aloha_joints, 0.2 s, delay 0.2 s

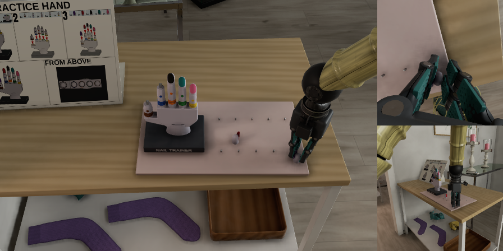R joints 147 21 5 119 -40 -33 84, 637 -303 40, 1 0 -100, -84 -53 -1, 17. Torso joints 483. Camera 156 228 869, 61 -27 -74, -42 -91 -1
[2.563, 0.373, 0.079, 2.080, -0.692, -0.573, 1.468, 0.15, 0.483]

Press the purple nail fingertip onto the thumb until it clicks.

[2.596, 0.379, 0.097, 2.071, -0.675, -0.621, 1.454, 0.00, 0.482]
